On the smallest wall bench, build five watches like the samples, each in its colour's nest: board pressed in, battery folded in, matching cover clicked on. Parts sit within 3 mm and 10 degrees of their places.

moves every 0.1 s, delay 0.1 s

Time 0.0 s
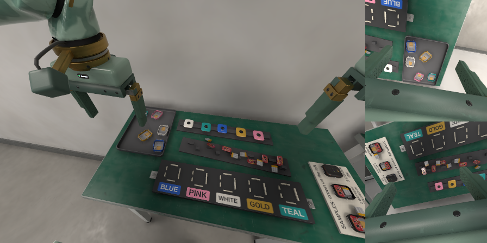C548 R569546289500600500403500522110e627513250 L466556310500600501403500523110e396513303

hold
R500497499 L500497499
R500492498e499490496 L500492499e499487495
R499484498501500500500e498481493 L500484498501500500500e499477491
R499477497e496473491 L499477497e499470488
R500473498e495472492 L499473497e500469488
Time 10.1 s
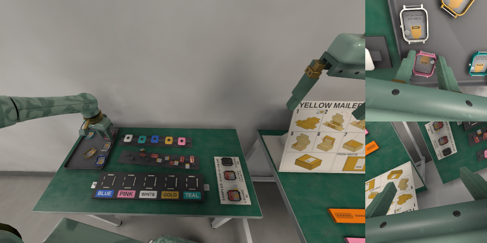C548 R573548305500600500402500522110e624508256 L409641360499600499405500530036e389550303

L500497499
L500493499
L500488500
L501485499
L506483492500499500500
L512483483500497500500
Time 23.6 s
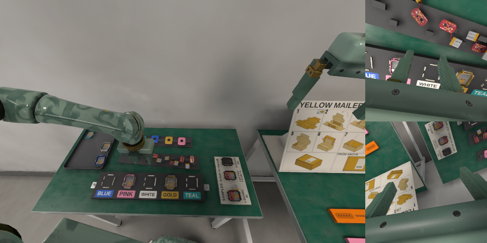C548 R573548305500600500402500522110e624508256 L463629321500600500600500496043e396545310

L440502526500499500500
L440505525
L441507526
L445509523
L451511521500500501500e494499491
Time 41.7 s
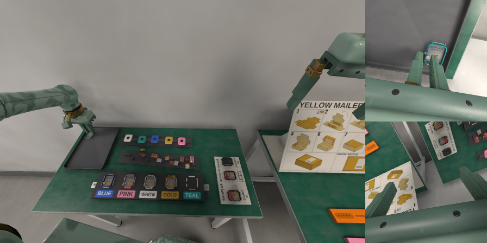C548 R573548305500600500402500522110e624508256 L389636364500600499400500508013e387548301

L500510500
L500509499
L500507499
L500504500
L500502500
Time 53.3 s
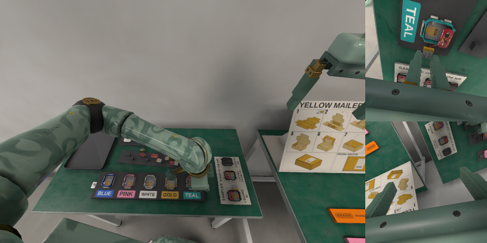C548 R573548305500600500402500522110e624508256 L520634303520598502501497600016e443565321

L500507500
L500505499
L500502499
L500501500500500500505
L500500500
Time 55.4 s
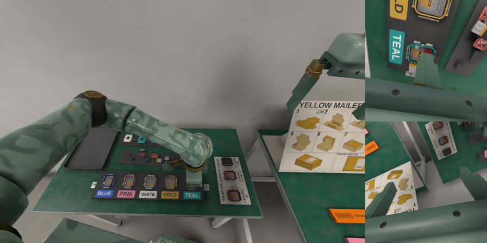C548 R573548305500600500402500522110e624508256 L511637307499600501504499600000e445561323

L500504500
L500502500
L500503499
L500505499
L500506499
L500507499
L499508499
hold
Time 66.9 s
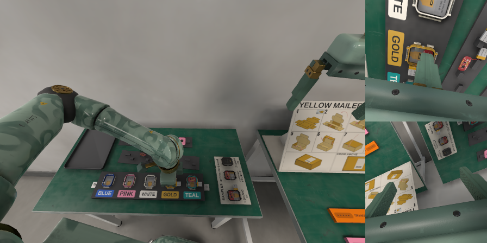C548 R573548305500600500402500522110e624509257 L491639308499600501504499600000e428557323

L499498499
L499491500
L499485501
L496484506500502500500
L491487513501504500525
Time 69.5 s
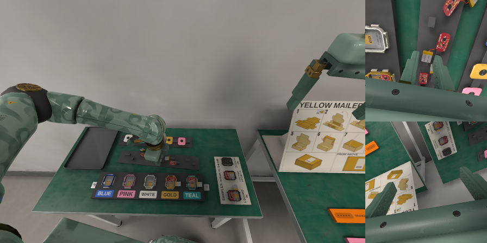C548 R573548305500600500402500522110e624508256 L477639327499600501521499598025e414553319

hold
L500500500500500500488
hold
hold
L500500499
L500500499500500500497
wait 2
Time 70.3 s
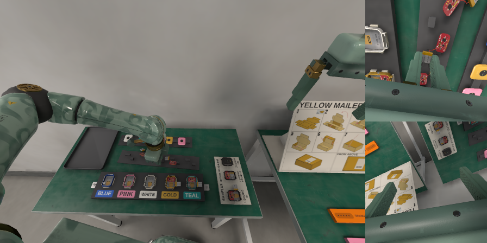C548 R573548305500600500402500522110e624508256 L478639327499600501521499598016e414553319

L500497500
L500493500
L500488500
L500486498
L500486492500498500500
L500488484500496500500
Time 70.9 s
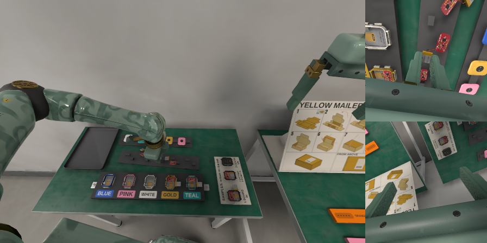C548 R573548305500600500402500522110e624508256 L478636327499600501521499598016e413551319

L500491473500494500500
L501493465500492500500
L501497462500491500500
L501501462499491500500
L501505468499493500500
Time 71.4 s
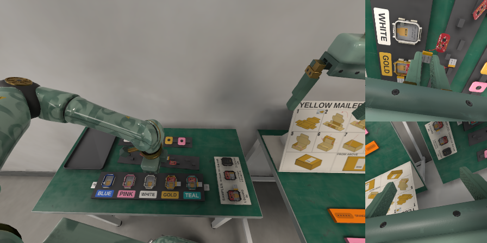C548 R573548305500600500402500522110e624508256 L478631313499600502510498600016e412549319

L501507477500495500500
L500505487500497500500
L500502495
L500500499499500500500
hold
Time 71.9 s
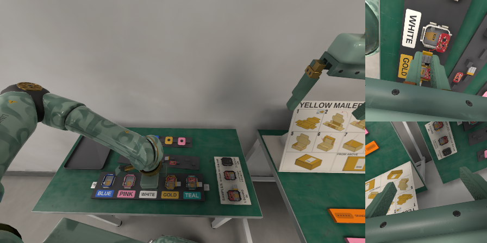C548 R573548305500600500402500522110e624508256 L478633303499600501501499600016e414553319

hold
L500503500
L499507501
L499509500
L499508500
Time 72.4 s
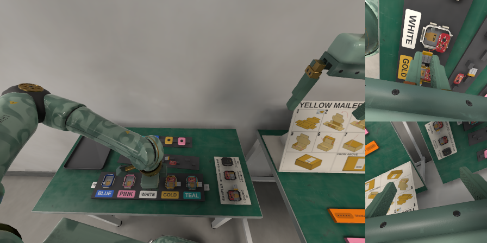C548 R573548305500600500402500522110e624508256 L478635303499600500502500600016e414553319

L500506500
L500504500500500499500
L500502500
L500500500500500500505
hold
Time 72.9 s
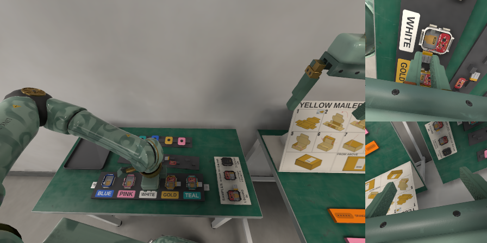C548 R573548305500600500402500522110e624508256 L478638303500600500502500600016e414556318

hold
L500500499
L500499499
L500496499
L499492501
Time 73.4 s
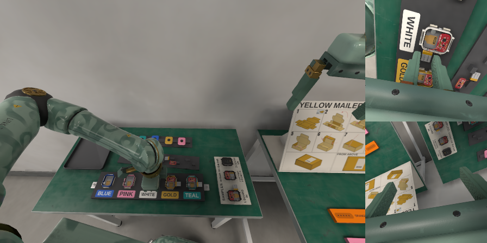C548 R573548305500600500402500522110e624508256 L478638303499600500502500600021e414555318

L492494504
L485498508500501500479
L481501510500502500500
L483501510500502501500
L489500506
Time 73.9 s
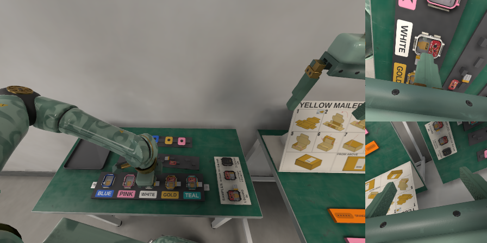C548 R573548305500600500402500522110e624508256 L474636305500600500503500600000e408553316

L496500502
L500504500
L500508500
L500507500
L500505500
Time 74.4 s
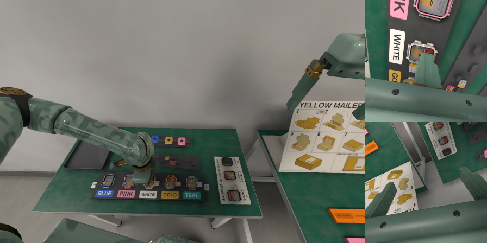C548 R573548305500600500402500522110e624508256 L470638308499600500504500600000e406553315

L500503499
L500503499
L500504499
L500505499
L500507499
L499508499
L499509499
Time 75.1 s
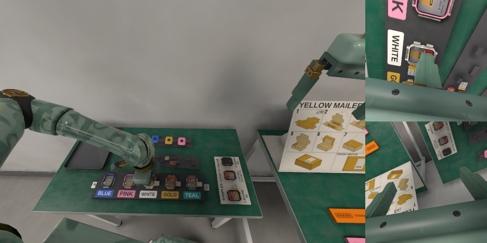C548 R573548305500600500402500522110e624508256 L470639308499600501504499600000e407554315

L500509499
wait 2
L499504499
L499498499
L499491499
L499485501500499500500
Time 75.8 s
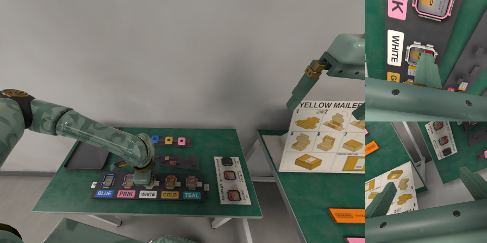C548 R573548305500600500402500522110e624508256 L470639308499600501504500600000e406554315

L496484509496492500500
L491486519490482501540
L485489533484471504500
L481492542480463507500
L480498546478460511500
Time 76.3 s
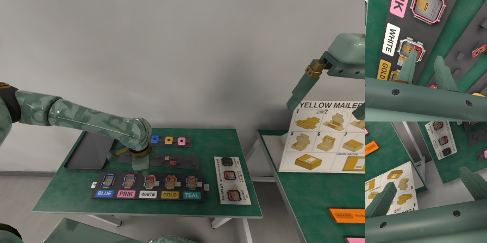C548 R573548305500600500402500522110e624508256 L468633313498600491487509599031e403548315

L480504545478461513500
L484508537482469512500
L488510527487478510500
L494507514493488506500
hold
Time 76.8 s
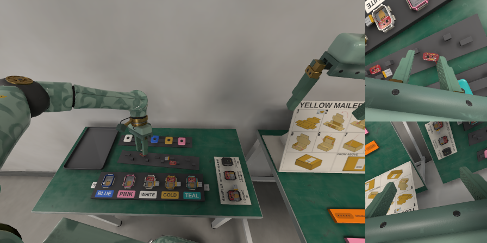C548 R573548305500600500402500522110e624508256 L458633335497589455429530563040e414549319

L499500500
hold
hold
hold
L499503497500500502500
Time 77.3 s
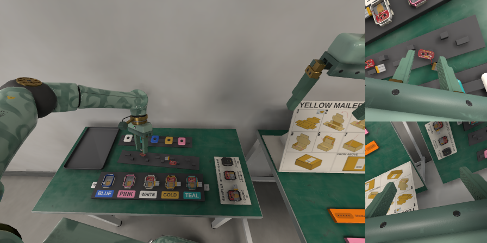C548 R573548305500600500402500522110e624508256 L457635337497587451423530557040e415550320

L498506494
L498508493500500502500
L499508495
L500506496
L500504497
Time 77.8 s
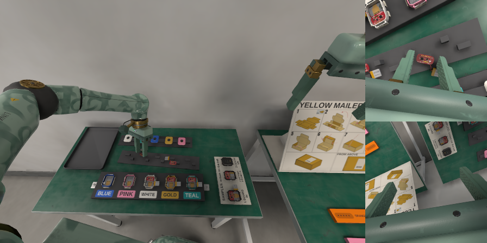C548 R573548305500600500402500522110e624508256 L457638335495587451423527557040e416551320

L500503498
L500502498
hold
L499500499
L499500499500500500487
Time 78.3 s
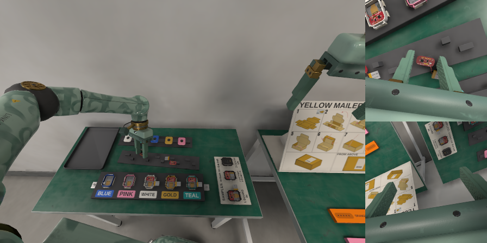C548 R573548305500600500402500522110e624508256 L457639334495587451423527557040e416552320

hold
hold
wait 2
L500500500500500500496
hold
hold
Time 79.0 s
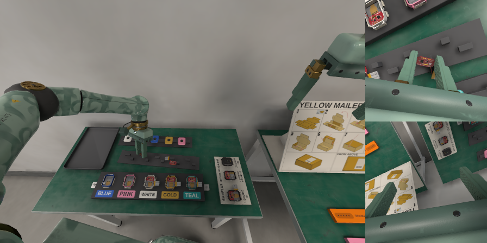C548 R573548305500600500402500522110e624508256 L456639334495587451423527557030e415552320

hold
L500496499
L500492499
L500488500
L500486500500502499500
L499488497501508495500
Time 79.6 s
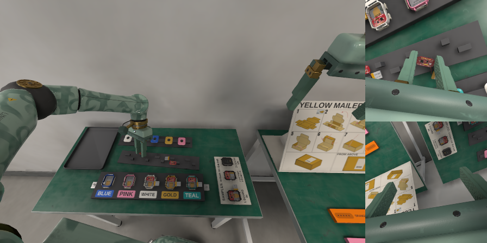C548 R573548305500600500402500522110e624508256 L456637334495587452423527557030e415551320

L498492493503517491500
L496494488506528485500e480495491
L496495485507536482500
L496495484508542480500
L495496483509545481500
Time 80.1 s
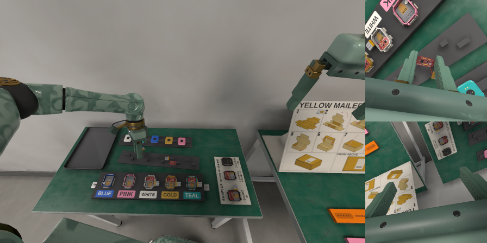C548 R573548305500600500402500522110e624508256 L455633330496591460456535583030e406548316

L495497483509547482500
L495499482509547484500
L495500482509548486500
L495500483510547488500
L495502483510549490500
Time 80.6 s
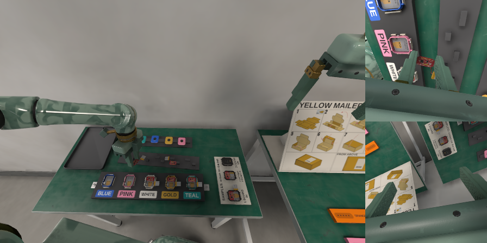C548 R573548305500600500402500522110e624509256 L453632321498597477542521588030e394551307

L495503482510549491500e485501485
L496504483510548493500
L496504484510545495500
L497505487508536497500
L498505491505526499500
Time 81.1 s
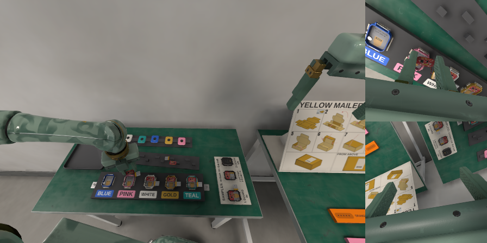C548 R573548305500600500402500522110e624508256 L451633312501600496597500525030e386552299

L499504495503514500500
hold
hold
hold
L499502500500500498500
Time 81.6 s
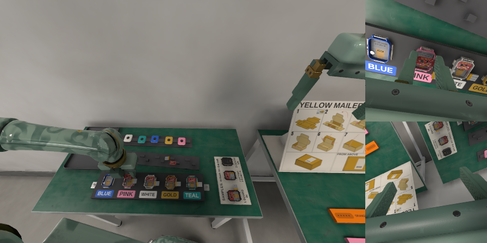C548 R573548305500600500402500522110e624508256 L450635310501600501600499501030e384553297

L499505501
L500506501500500498500
L500506500
L500505499
L500503499
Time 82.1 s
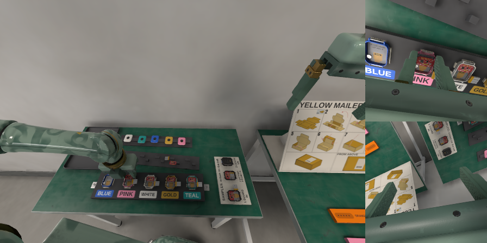C548 R573548305500600500402500522110e624508256 L450638310504600501600496501030e384553296

hold
L500500500500500500510
L500500500500500500506
hold
hold
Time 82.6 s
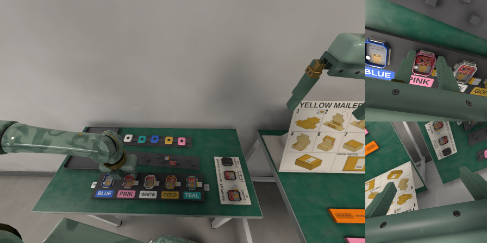C548 R573548305500600500402500522110e624508256 L450638310504600501600496501036e384554296

L500499499
L500495499
L500492499
L499494496500502502500
L499497494500504504500
hold
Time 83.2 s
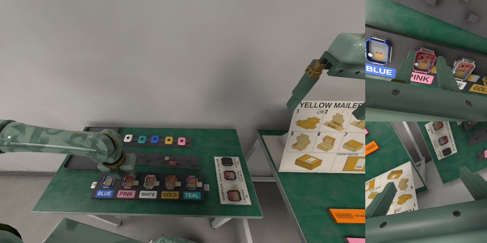C548 R573548305500600500402500522110e624508256 L450636309503600501600497500036e384553296

hold
L500500499
L500500499500500500464
hold
hold
hold
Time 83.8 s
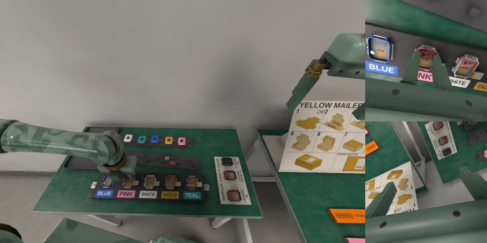C548 R573548305500600500402500522110e624508256 L450636308500600501600500497022e385553297

L500502500
L500506499
L500508499
L500506500
L500503500
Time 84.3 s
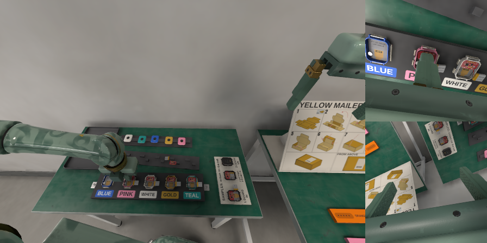C548 R573548305500600500402500522110e624508256 L450638308500600501600500497000e385554297

L500503500
L500504500499500500500
L500505499
L499506499
L499507500
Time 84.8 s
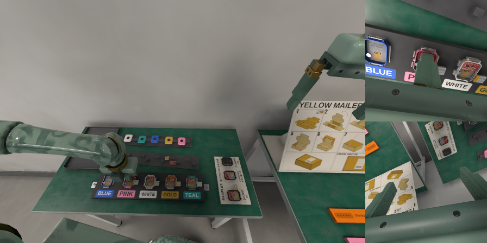C548 R573548305500600500402500522110e624508256 L450639308500600500600500497000e385555298

L499508500
L499509500
hold
L499510499
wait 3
L499504500
L499499500
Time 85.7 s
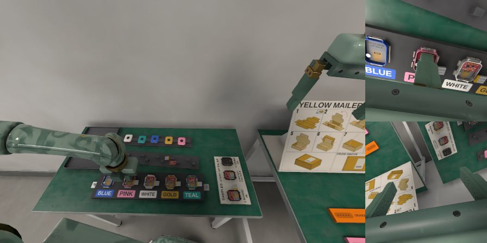C548 R573548305500600500402500522110e624508257 L450639309500600501600500497000e385555298

L499492500500500500500
L501485500500499500500
L507483504500492499500
L514486509499483498525
L522489515498473496500
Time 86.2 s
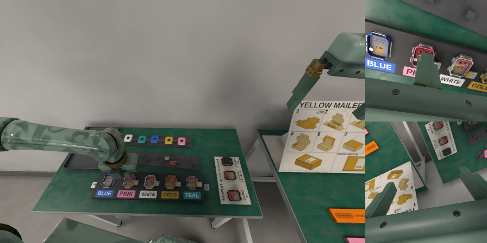C548 R573548305500600500402500522110e624508256 L452634309501600500600499505000e385553298

L529491519497464495500
L533493521495459495500e520500520
L534496523494457495500e522500521
L535500524493456495500
L535504524492456495500
